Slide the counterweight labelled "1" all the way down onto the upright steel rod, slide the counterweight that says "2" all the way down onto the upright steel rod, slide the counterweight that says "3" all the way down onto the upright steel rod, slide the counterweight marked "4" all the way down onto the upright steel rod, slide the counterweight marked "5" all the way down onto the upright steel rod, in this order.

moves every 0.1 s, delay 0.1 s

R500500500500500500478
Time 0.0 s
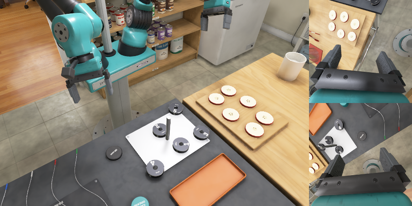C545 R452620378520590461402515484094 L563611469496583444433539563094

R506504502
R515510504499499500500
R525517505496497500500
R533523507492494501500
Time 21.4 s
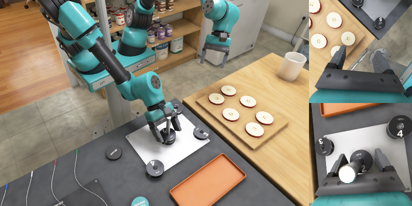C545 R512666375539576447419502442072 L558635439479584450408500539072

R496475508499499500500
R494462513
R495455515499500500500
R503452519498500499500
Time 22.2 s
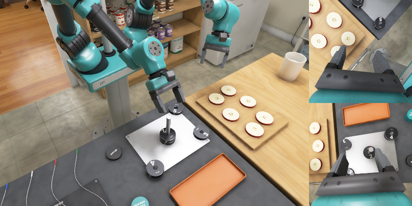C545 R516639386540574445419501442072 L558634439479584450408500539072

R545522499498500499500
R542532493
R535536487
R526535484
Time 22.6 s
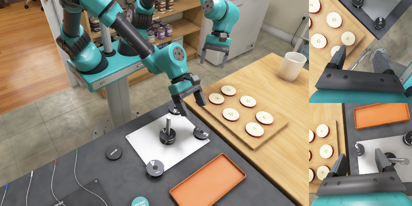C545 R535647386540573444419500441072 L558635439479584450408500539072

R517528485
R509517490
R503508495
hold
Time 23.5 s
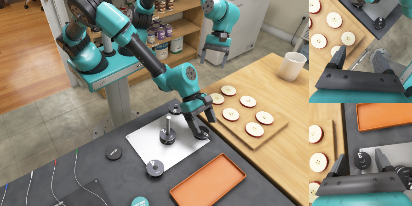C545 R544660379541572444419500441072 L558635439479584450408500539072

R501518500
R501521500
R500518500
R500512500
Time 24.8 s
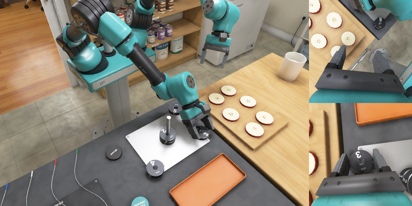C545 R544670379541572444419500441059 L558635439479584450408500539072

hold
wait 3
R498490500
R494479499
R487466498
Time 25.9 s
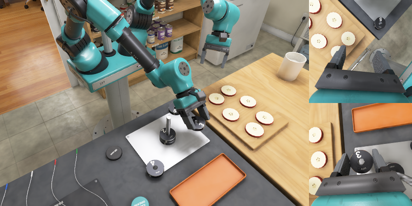C545 R535650378541572444419500441059 L558635439479584450408500539072

R470463495
R465473494
R463484494
R468497495
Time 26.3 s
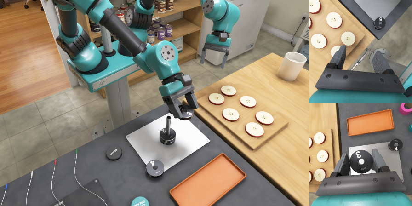C545 R522637376540572444419500442059 L558635439479584450408500539072

R476506496
R487508498
R496503499
R500502500
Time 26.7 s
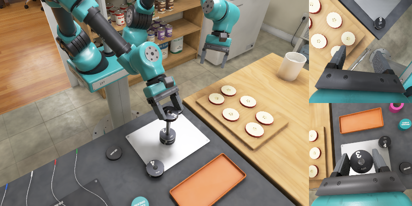C545 R512637375540572444419500442059 L558635439479584450408500539072

hold
hold
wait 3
R499501500
R499503500
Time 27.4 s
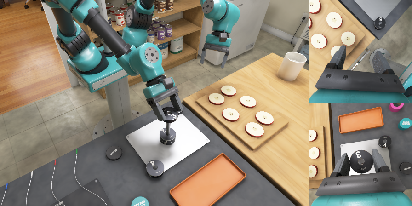C545 R512638375540572444419500442059 L558635439479584450408500539072

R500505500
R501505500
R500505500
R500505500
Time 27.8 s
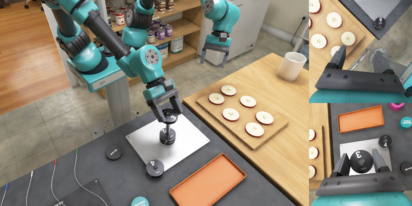C545 R512640375540572444419500442059 L558635439479584450408500539072

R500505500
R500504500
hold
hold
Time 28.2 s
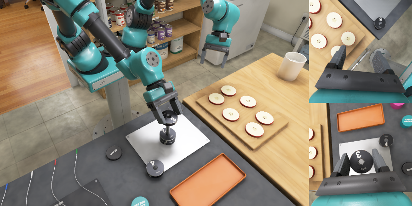C545 R512642375540572444419500442059 L558635439479584450408500539072

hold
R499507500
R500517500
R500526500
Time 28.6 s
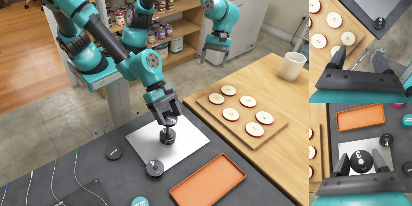C545 R512645375540572444419500442059 L558635439479584450408500539072

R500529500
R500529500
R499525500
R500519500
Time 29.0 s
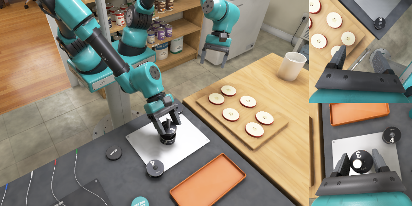C545 R512657375540572444419500442059 L558635439479584450408500539072

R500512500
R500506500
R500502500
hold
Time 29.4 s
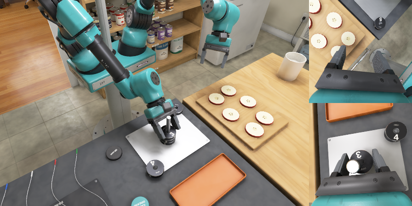C545 R512662375540572444419500442059 L558635439479584450408500539072

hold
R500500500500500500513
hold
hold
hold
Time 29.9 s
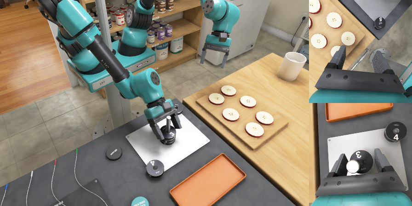C545 R512662375540572444419500442072 L558635439479584450408500539072

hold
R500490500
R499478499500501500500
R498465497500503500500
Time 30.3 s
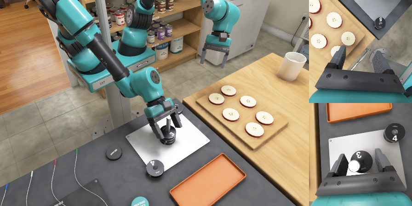C545 R512659374540572444418500442072 L558635439479584450408500539072

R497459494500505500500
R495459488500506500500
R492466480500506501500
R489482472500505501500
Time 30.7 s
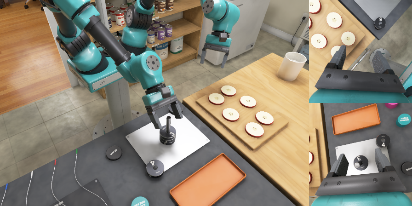C545 R510642370536572441415500448072 L558635439479584450408500539072

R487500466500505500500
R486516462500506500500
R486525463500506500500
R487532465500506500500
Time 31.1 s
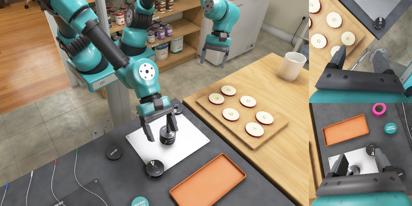C545 R503646353530573439410500456072 L558635439479584450408500539072

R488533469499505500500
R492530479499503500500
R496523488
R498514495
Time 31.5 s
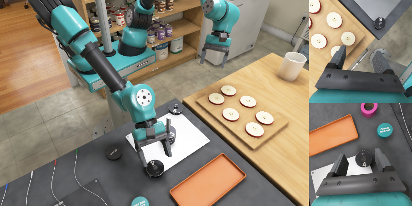C545 R499657344527573437408500461072 L558635439479584450408500539072

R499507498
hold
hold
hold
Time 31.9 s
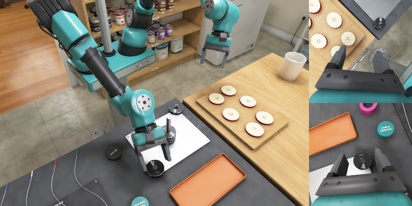C545 R499660343527572437408500461072 L558635439479584450408500539072

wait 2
R500508500
R500517500
R500520500
R500518500
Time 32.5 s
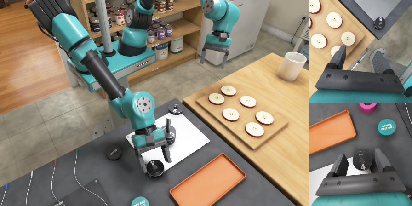C545 R499664343527572437408500461072 L558635439479584450408500539072

R500513499
R500505499
hold
hold
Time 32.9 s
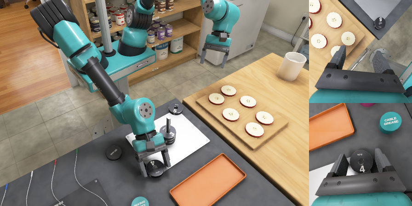C545 R499669343527572436408500461072 L558635439479584450408500539072

R500500500500500500475
hold
hold
hold
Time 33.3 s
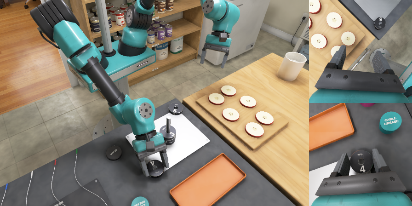C545 R499669343527572436408500461060 L558635439479584450408500539072

hold
hold
R501491503
R503479507500499500500
R505466513500497500500
